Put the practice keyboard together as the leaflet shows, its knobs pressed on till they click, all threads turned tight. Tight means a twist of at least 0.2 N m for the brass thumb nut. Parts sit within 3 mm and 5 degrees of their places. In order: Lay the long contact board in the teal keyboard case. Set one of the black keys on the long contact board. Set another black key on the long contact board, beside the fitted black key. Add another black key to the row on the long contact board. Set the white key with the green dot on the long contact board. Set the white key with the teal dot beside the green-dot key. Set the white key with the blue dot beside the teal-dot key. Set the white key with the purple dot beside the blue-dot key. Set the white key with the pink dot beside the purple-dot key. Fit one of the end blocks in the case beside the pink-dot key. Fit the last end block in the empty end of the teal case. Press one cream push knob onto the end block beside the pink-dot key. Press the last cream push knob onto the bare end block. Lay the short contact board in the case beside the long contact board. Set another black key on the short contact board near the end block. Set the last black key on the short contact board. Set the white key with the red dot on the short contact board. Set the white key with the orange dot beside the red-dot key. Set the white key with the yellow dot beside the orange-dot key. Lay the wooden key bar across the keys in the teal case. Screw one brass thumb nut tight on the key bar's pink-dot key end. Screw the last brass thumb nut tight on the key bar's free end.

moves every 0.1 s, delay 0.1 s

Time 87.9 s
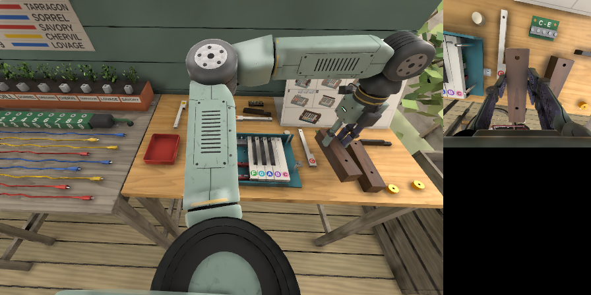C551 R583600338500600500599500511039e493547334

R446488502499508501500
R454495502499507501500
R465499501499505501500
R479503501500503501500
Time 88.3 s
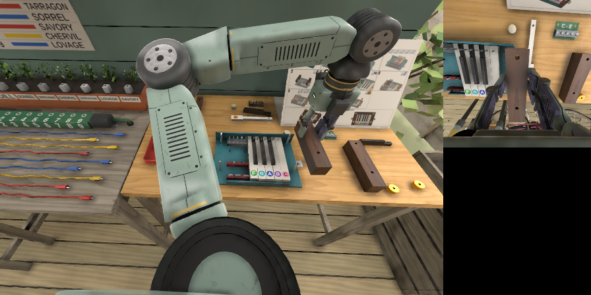C551 R562593339500600501600500500039e473547330

R490505501
R497504500
R499502500499500500500
R500500500
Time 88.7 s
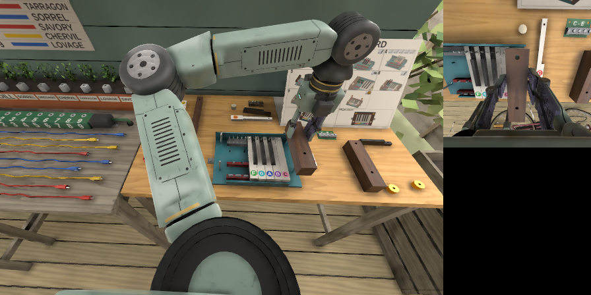C551 R556595339500600501600500497039e467548328

hold
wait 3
R500500500
R500501500
R499502500
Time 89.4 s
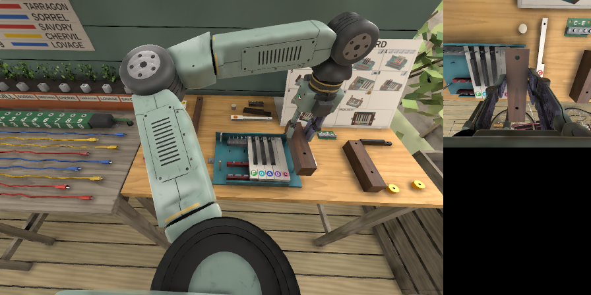C551 R556595339500600500600500497039e467548329

R499504500
R500505500
R500505500
R500505500
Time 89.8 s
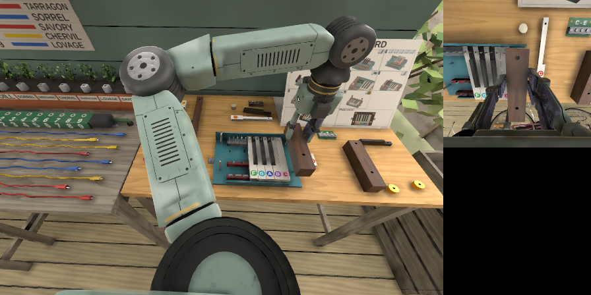C551 R556597339500600500600500497039e467549329

R500505500
R500505500
R500505500
R500505500
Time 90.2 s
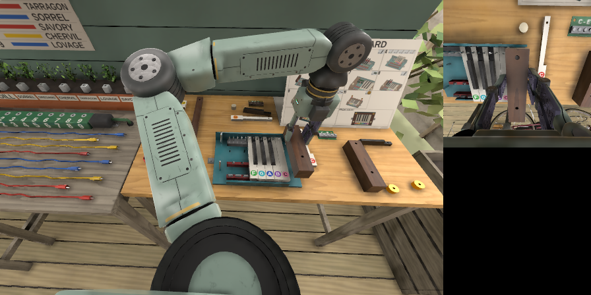C551 R556599339500600500600500497039e467550329

R500505500
R500505500
R500505500
R500505500
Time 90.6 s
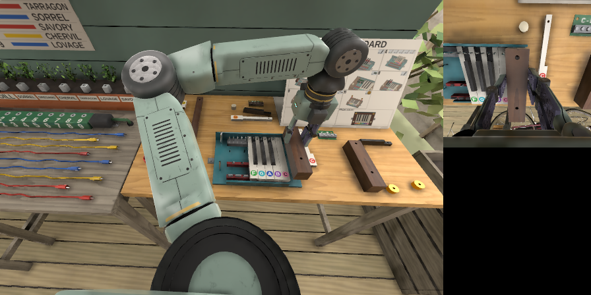C551 R556601339500600500600500497039e467551329

R500506500
R500505500
R500505500
R500505500
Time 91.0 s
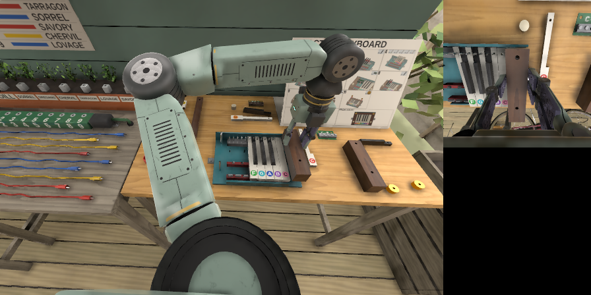C551 R556604339500600500600500497039e467552330

R500505500
R500505500
R500505500
R500505500
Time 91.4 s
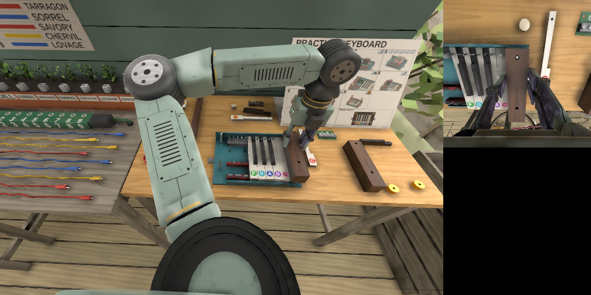C551 R556606340500600500600500497039e466553330

R500505500e499506502
R500505500
R500505500
R500505500
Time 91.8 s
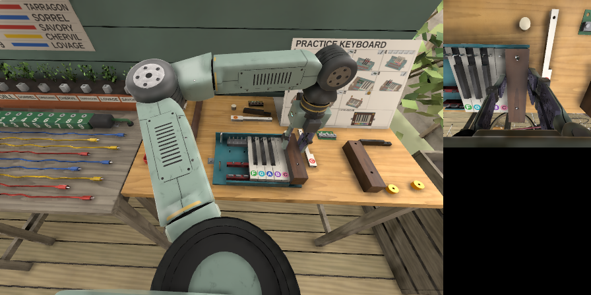C551 R556609340500600500600500497039e466555330

R500505500
R500504500
R500502500
hold
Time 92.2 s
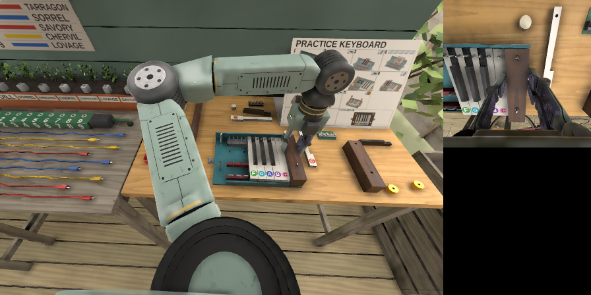C551 R556611340500600500600500497039e466556331

hold
R500500500500500500510
R500500500500500500505
hold
hold
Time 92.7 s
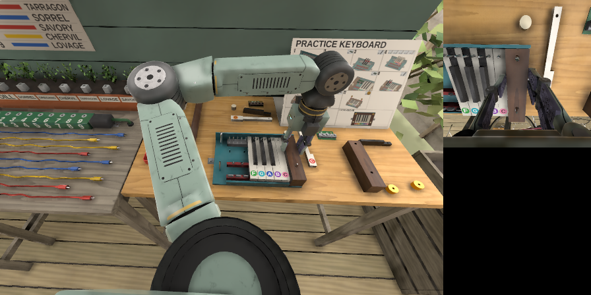C551 R556611340500600500600500497043e466556331

hold
hold
R500493500
R501487500500500500509
R508483499
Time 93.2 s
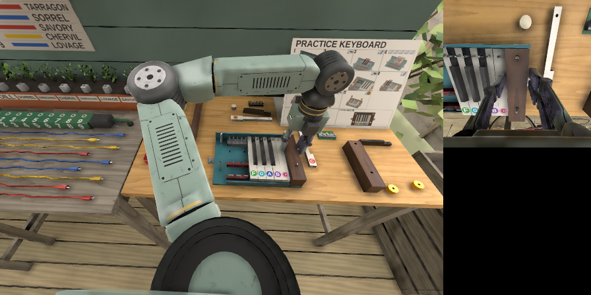C551 R556610339500600500600500497045e466556331

R518483498
R534490497500501500500
R547497496
R558500495
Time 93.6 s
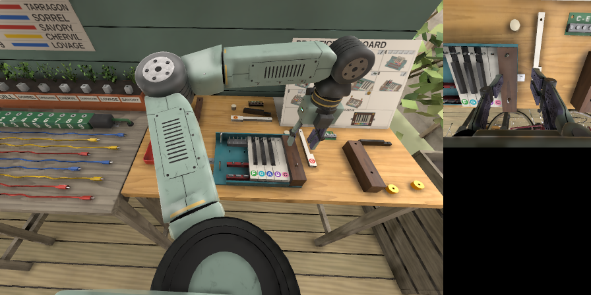C551 R563604339500600500600500497053e474552332

R562500495e561500509
R563500495
R562501495
R558500495
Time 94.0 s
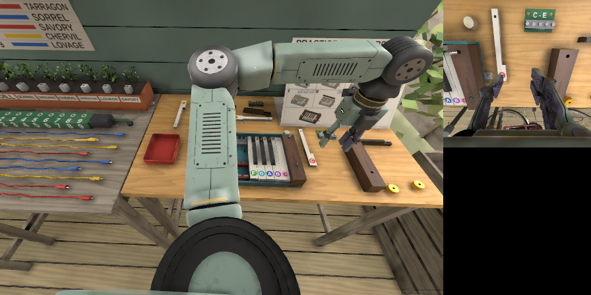C551 R588604337499600500600501496053e499551336

R552500496
R537500497
R522500498
R509500500
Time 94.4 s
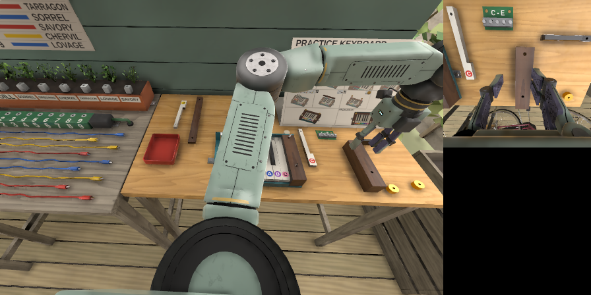C551 R609604335499600500600501496053e520551334

hold
hold
R500500500
R500501500500501500500
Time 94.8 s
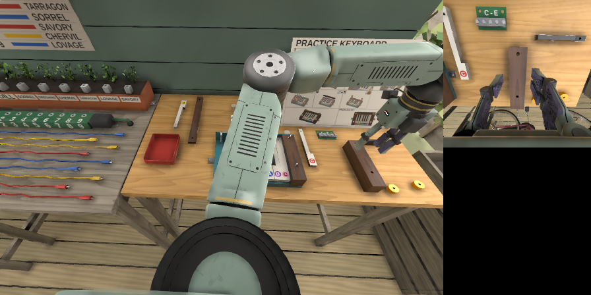C551 R612604335500600500600500496053e522551333

R501505500
R501510500
R501514500
R500516500
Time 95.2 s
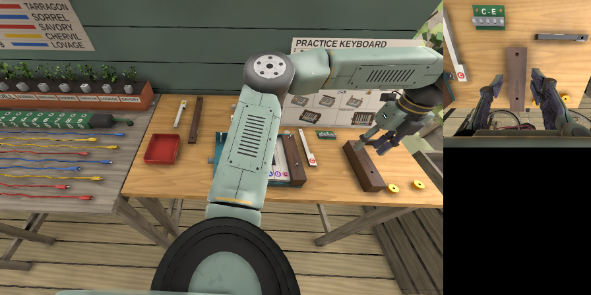C551 R612607335500600500600500495053e522552334

R499516500
R500513500
R500508501
R500504500
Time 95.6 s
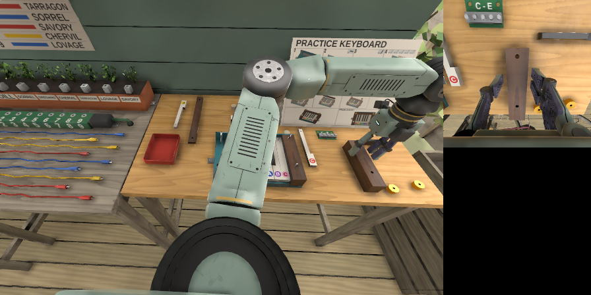C551 R612613335500600500600500496053e522555334

hold
hold
R500500500500500500460
R500500500500501500460
R500500500500501500460
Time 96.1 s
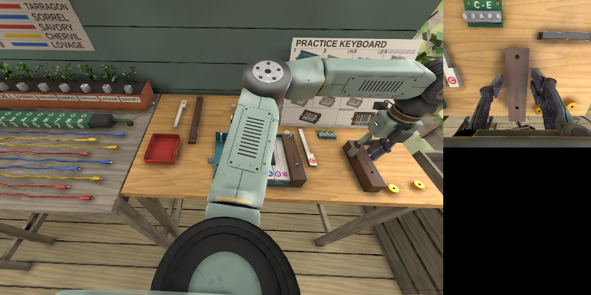C551 R612613335500600500600500496053e522556335

R500500500500500500460
R500500500500500500460
R500500500500500500490
R500500500500500500490
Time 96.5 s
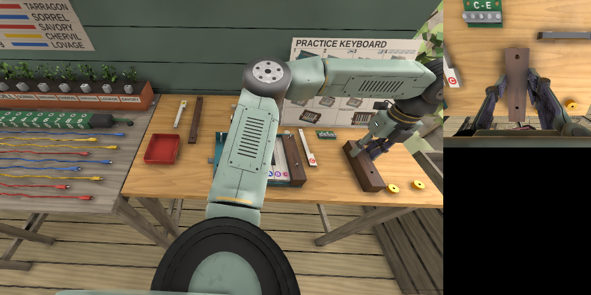C551 R612613335500600500600500495040e522556335

R500500500500500500490
hold
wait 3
R499493500
R496484500
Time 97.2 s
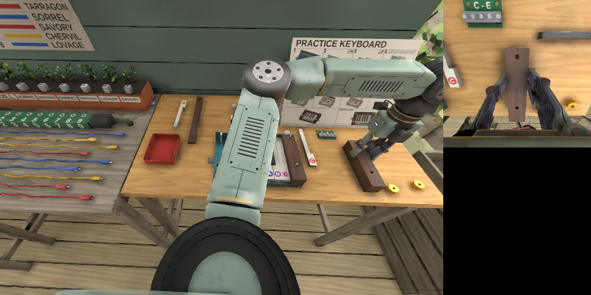C551 R612613335499600500600501495039e522556335

R486470501
R473461502
R456461503e458483502
R444469503499499500500e447488502
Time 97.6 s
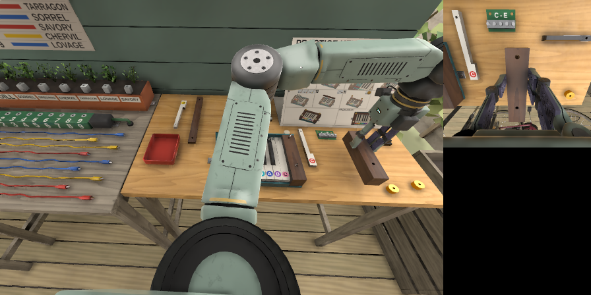C551 R604600336500600501600500495039e516550334

R436482504e439493500
R433492504e436498497
R433498504e436503494
R433500504
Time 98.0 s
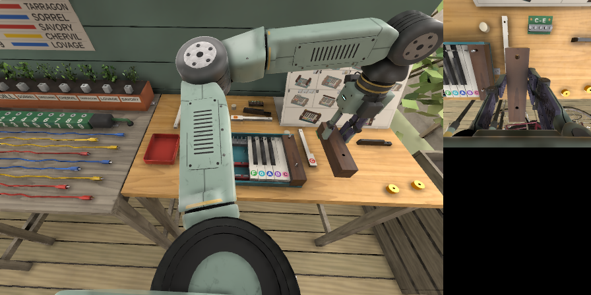C551 R577594337501600501600499495039e491547334

R432500504
R432500504
R432500504
R433500504
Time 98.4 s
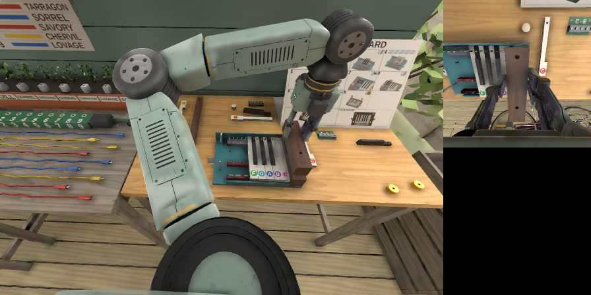C551 R549594339501600501600499495039e464549328

R433500504e445500462
R432500504e447500457
R433500504e452501454
R435500504e458498451
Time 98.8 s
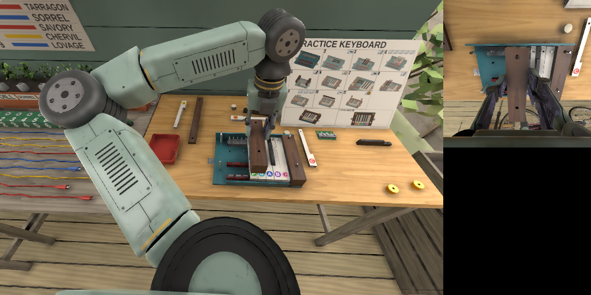C551 R522594340500600500600500495039e441551313

R444499504e468499458
R456500503500499501500
R474503502
R488505501
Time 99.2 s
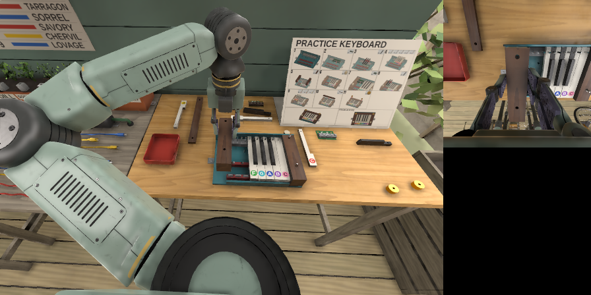C551 R500594342500600500600500496039e426552295

R496504500
hold
hold
hold
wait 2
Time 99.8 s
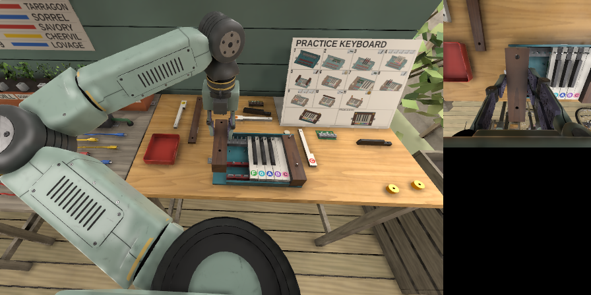C551 R499595342500600500600500496039e425553293

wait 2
R499501499
R499502499
R500504499
R500505500
R500505500
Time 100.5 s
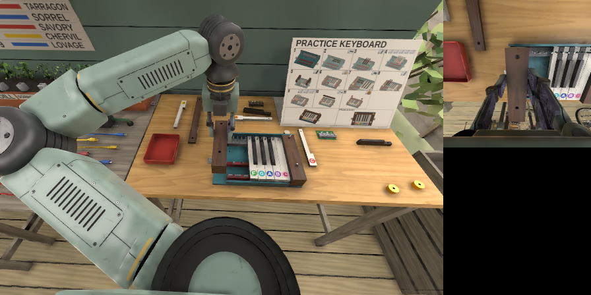C551 R499597341500600500600500496039e424554293

R500505500
R500505500
R500505500
R500505500
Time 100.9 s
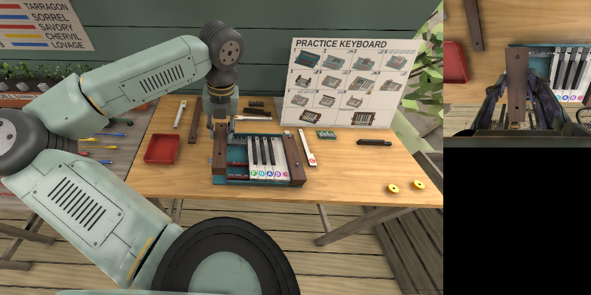C551 R498599341500600500600500496039e424555293

R500505500
R500505500
R500505500
R500505500
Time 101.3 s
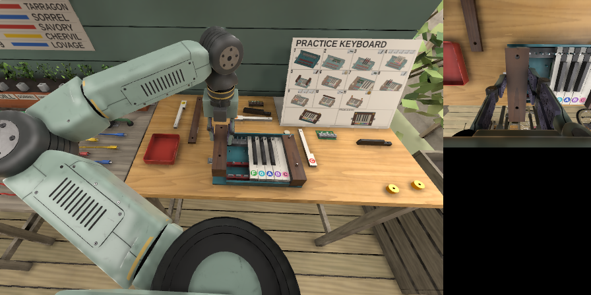C551 R498601341500600500600500496039e424556293

R500505500
R500505500
R500505500
R500505500
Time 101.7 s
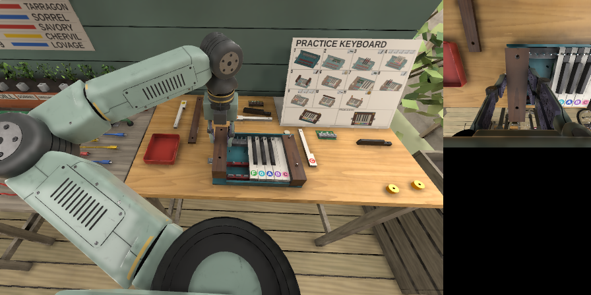C551 R498604341500600500600500496039e424557293

R500505500
R500505500
R500505500
R500505499
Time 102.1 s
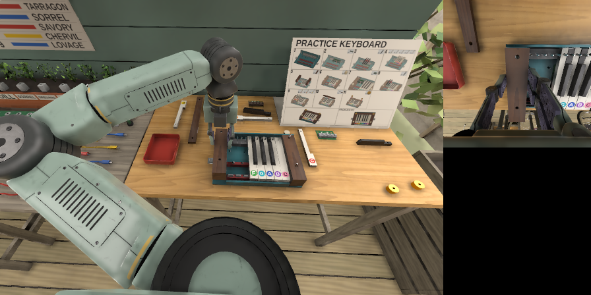C551 R499606341500600500600500496039e423558293

R500505499
R500506500
R500505500
R500505500
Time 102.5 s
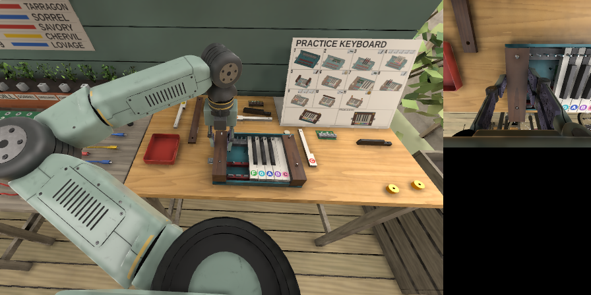C551 R498609341500600500600500496039e423559293

R500505500
R500505500
R500504500
hold
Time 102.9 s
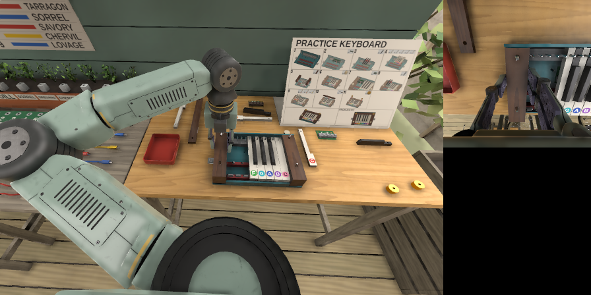C551 R499611341500600500600500496039e423560293

hold
hold
R500500500500500500510
R500500500500500500505
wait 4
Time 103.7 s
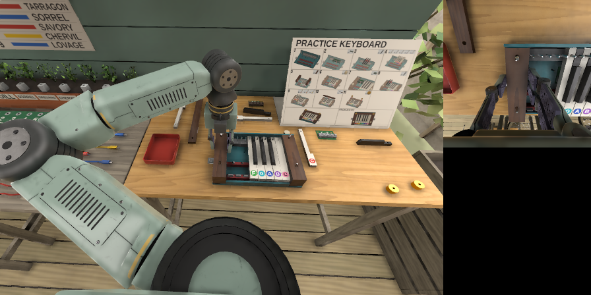C551 R499611341500600500600500496042e423561293

hold
hold
R500494500
R501488501500500500491
R505487502
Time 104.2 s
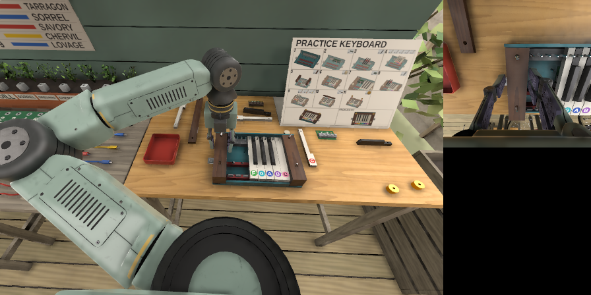C551 R499610341500600500600500496045e423560293

R512491504
R524496509
R537499514
R549500518
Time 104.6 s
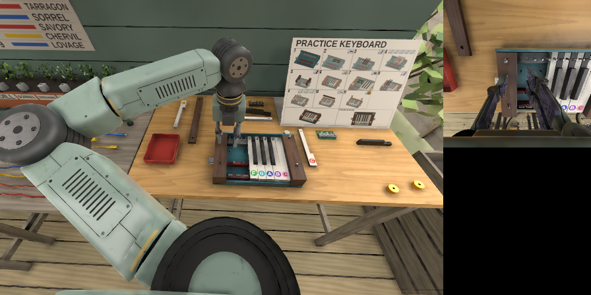C551 R506606344500600500600500496035e427557298

R556500520e542495545
R560500522
R560500522
R560500523
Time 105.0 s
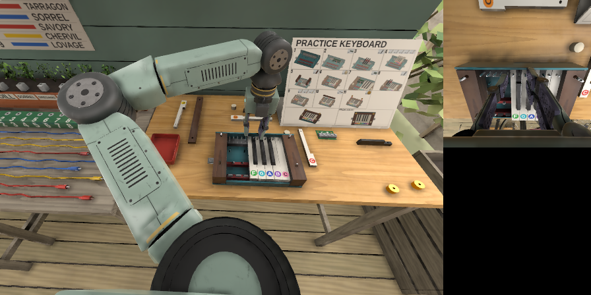C551 R529606353499600500600501496035e444554316

R558500522
R554502520
R547504517
R533507512
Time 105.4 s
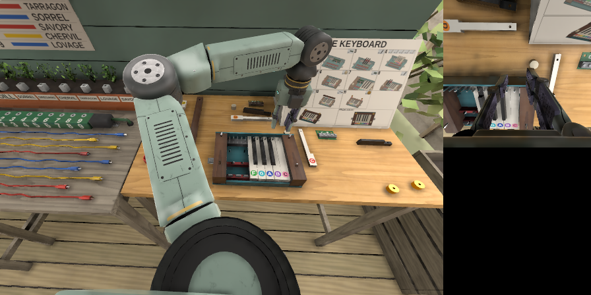C551 R552607361499600499600501496035e466553330

R520509508
R509506504
hold
R500500500
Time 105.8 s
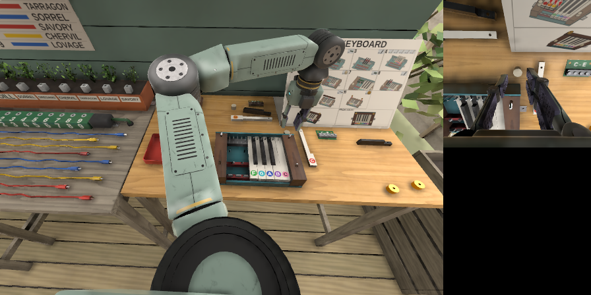C551 R560609364499600500600501496035e476554333

hold
hold
hold
R500505501
R501511501
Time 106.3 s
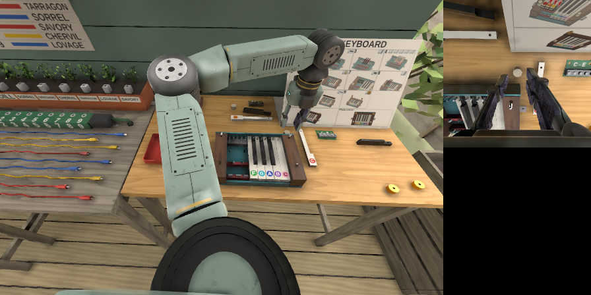C551 R560610364500600500600500496035e475554333

R501516501
R500519500500501500500
R500518500
R500514500
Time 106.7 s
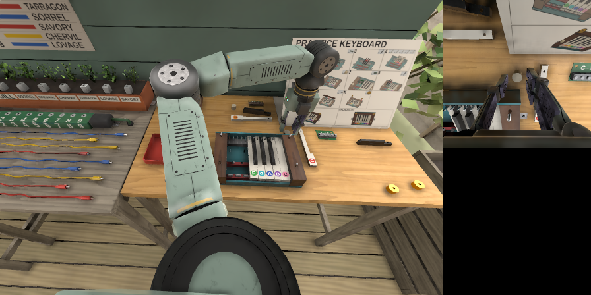C551 R560617365499600500600501495035e475557334

R500509500
R500505500
hold
R500500500
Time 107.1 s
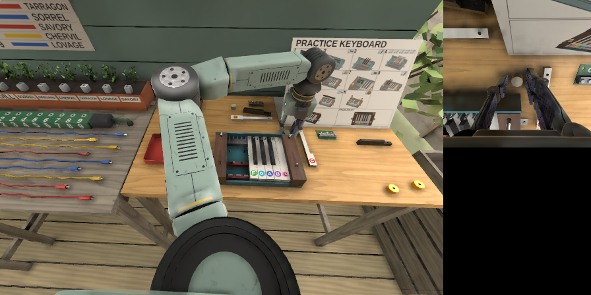C551 R560620365500600500600500495035e475559335

R500500500500500500464
hold
R500500500
hold
hold
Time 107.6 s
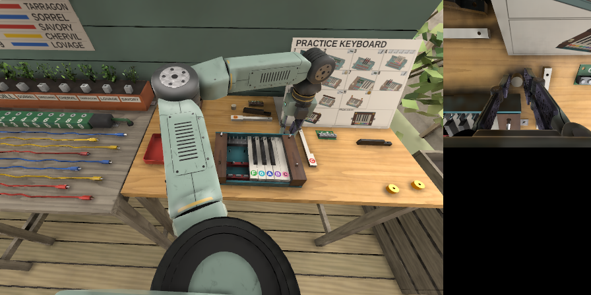C551 R560620365500600500600500495023e475559335

hold
hold
hold
hold
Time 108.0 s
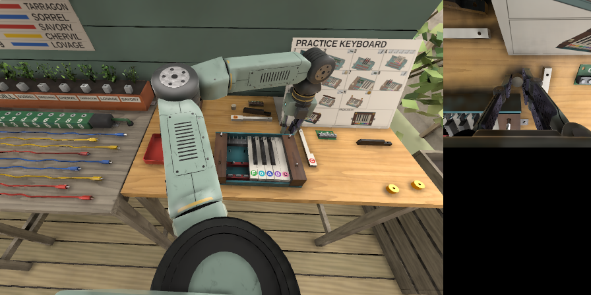C551 R560620365500600500600500495020e475559335

hold
R500493500
R500485500
R500472498e500491498
R499464494
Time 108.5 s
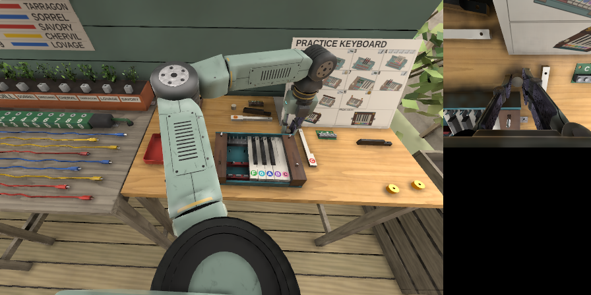C551 R560617365500600500600500495020e475557334

R498462484
R496468471
R494480456
R493492445
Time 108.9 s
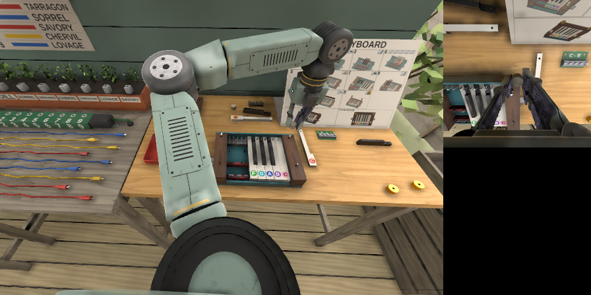C551 R559603358500600501600500495020e473551332

R492498439
R492500439
R493502447
R495505461
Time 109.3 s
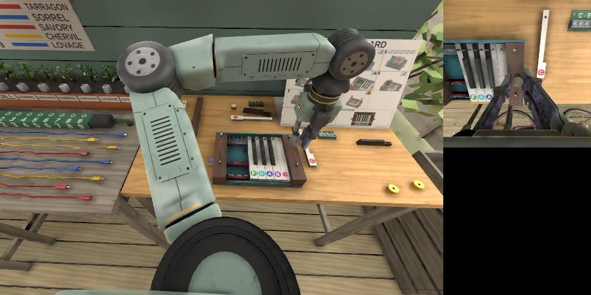C551 R556600334500600502600500495020e466546327

R497509476e498505501
R499510488e498506502
R500507496e499505502
Re499503501
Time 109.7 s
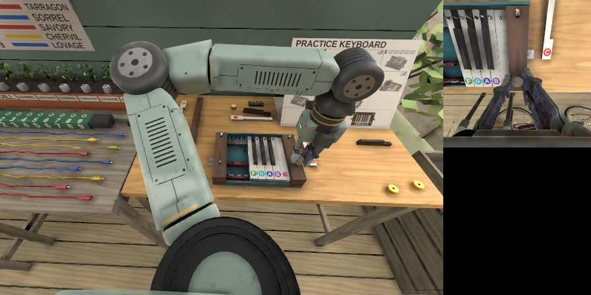C551 R555603322500600500600500495020e465546327

hold
hold
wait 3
R501501500
hold
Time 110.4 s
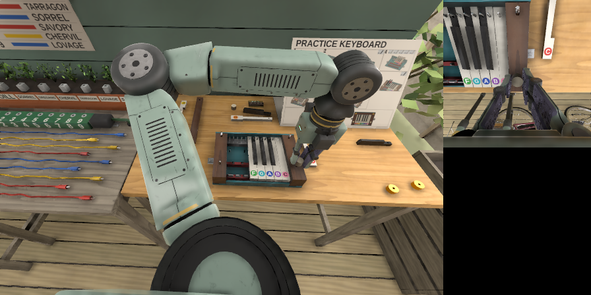C551 R555604322500600500600500495020e465547327

R501502500500499500500
R500504500
R500505500
R500505500
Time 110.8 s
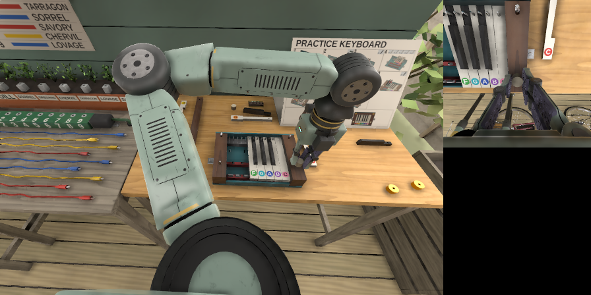C551 R555605322500600500600500496020e465547327

R500505500
R500506499
R500506499
R500505500
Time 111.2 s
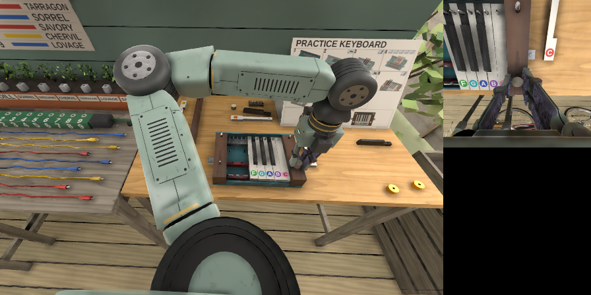C551 R555607322500600500600501496020e465548328

R500505500
R500507500
R500508500
R500500500
hold
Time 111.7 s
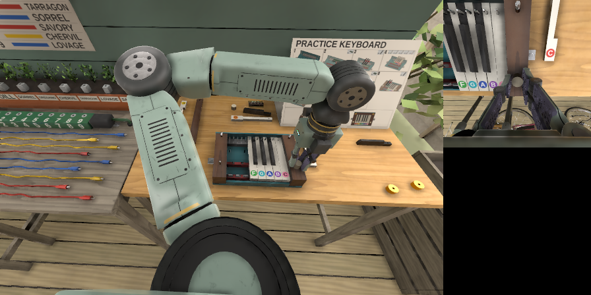C551 R555608323500600500600500496020e465548328

hold
hold
hold
hold
R501500499500500500510
